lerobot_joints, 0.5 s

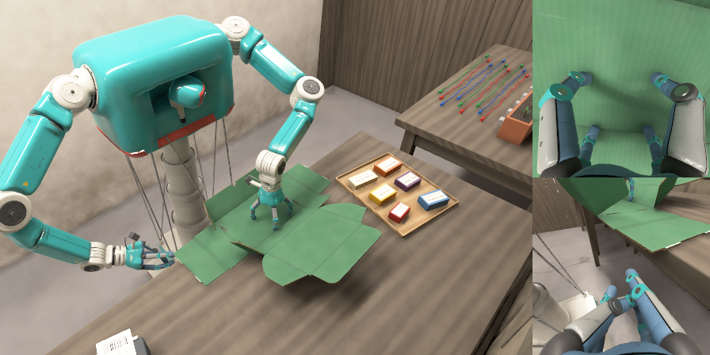R joints 36 62 -112 94 60 47 119, 282 -241 743, 44 84 -31, 53 -53 -66, 0, tips 0 22 111, 17 0 131, 0 25 130, -18 0 130. L joints 62 25 -79 86 -114 77 -138, 420 76 795, 1 0 -100, -84 54 -1, 99, tips 0 56 123, 57 0 123, 0 -56 123, -57 0 123. Torso joints 489. Base. Camera 992 -467 1676, -55 50 -67, 69 73 -2
{"right_j1.pos": 36.1, "right_j2.pos": 61.6, "right_j3.pos": -112.3, "right_j4.pos": 93.9, "right_j5.pos": 59.9, "right_j6.pos": 47.0, "right_j7.pos": 119.5, "right_grip.pos": 0, "right_thumb_x.pos": 0.0, "right_thumb_y.pos": 21.8, "right_thumb_z.pos": 111.1, "right_index_x.pos": 17.4, "right_index_y.pos": 0.0, "right_index_z.pos": 130.9, "right_middle_x.pos": 0.0, "right_middle_y.pos": 24.8, "right_middle_z.pos": 130.0, "right_ring_x.pos": -18.0, "right_ring_y.pos": 0.0, "right_ring_z.pos": 130.3, "left_j1.pos": 62.1, "left_j2.pos": 25.4, "left_j3.pos": -79.2, "left_j4.pos": 86.0, "left_j5.pos": -114.3, "left_j6.pos": 76.9, "left_j7.pos": -138.4, "left_grip.pos": 78, "left_thumb_x.pos": 0.0, "left_thumb_y.pos": 56.2, "left_thumb_z.pos": 123.2, "left_index_x.pos": 56.8, "left_index_y.pos": 0.0, "left_index_z.pos": 123.0, "left_middle_x.pos": 0.0, "left_middle_y.pos": -55.9, "left_middle_z.pos": 123.4, "left_ring_x.pos": -56.7, "left_ring_y.pos": 0.0, "left_ring_z.pos": 123.2, "t1.pos": 489.2, "forward.pos": 0.0, "left.pos": 0.0, "turn_left.pos": 0.0}

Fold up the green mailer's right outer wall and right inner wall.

{"right_j1.pos": 40.6, "right_j2.pos": 60.6, "right_j3.pos": -111.0, "right_j4.pos": 97.0, "right_j5.pos": 63.6, "right_j6.pos": 42.0, "right_j7.pos": 119.1, "right_grip.pos": 0, "right_thumb_x.pos": 0.0, "right_thumb_y.pos": 23.5, "right_thumb_z.pos": 109.7, "right_index_x.pos": 17.3, "right_index_y.pos": 0.0, "right_index_z.pos": 130.9, "right_middle_x.pos": 0.0, "right_middle_y.pos": 21.8, "right_middle_z.pos": 130.0, "right_ring_x.pos": -18.1, "right_ring_y.pos": 0.0, "right_ring_z.pos": 130.3, "left_j1.pos": 60.7, "left_j2.pos": 24.4, "left_j3.pos": -80.3, "left_j4.pos": 83.7, "left_j5.pos": -115.0, "left_j6.pos": 75.1, "left_j7.pos": -139.6, "left_grip.pos": 79, "left_thumb_x.pos": 0.0, "left_thumb_y.pos": 56.2, "left_thumb_z.pos": 123.4, "left_index_x.pos": 49.4, "left_index_y.pos": 0.0, "left_index_z.pos": 125.2, "left_middle_x.pos": 0.0, "left_middle_y.pos": -56.9, "left_middle_z.pos": 123.4, "left_ring_x.pos": -39.3, "left_ring_y.pos": 0.0, "left_ring_z.pos": 124.8, "t1.pos": 489.7, "forward.pos": -0.1, "left.pos": 0.0, "turn_left.pos": 0.0}
